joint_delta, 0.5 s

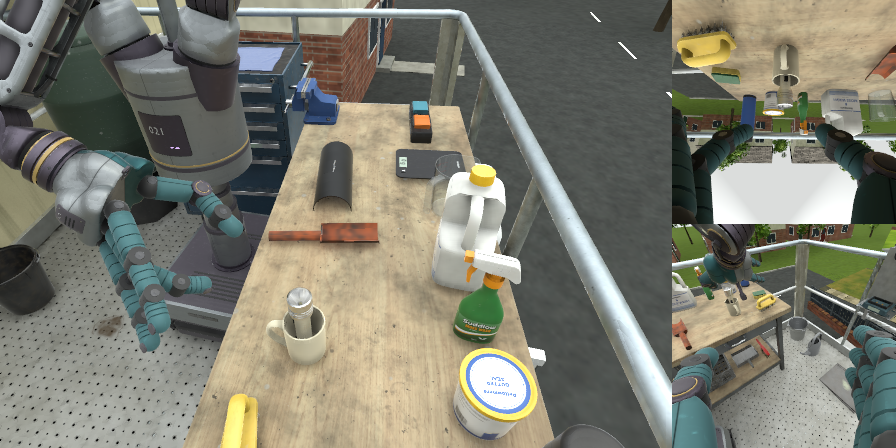R joints 15 31 0 121 84 45 -63, 699 -52 1206, 44 80 -42, 87 -49 -3, 202, tips 0 -119 232, 37 116 235, 0 116 235, -37 116 235. L joints 12 49 14 94 92 -86 -126, 711 490 1139, -4 81 -58, -100 -5 -1, 97, tips 0 64 232, 37 -155 215, 0 -61 235, -37 -160 211. Torso joints 245. Camera 1072 795 1575, -72 -20 -67, -25 97 -2

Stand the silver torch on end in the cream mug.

done
